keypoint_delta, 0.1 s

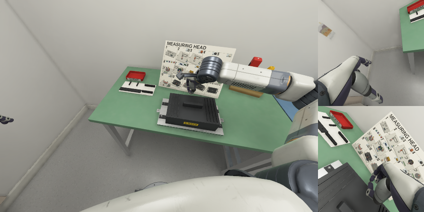R 170 399 454, 5 100 1, -7 -1 100, 0, tips 17 36 107, 19 54 108, 7 43 70, -10 41 63, -22 40 56. L -521 319 155, -1 100 0, 42 0 -91, 96, tips 15 12 123, 23 -106 124, 7 -106 126, -10 -41 66, -22 -39 59. Base. Head -13 49. Camera 508, 0 76 66, 100 0 0

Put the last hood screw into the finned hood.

R552497481497500498498500498t500502499i500499499m500500501r500500500l500500500 L500500500500500500500500500t500500500i500500500m500500500r500500500l500500500 B500500500
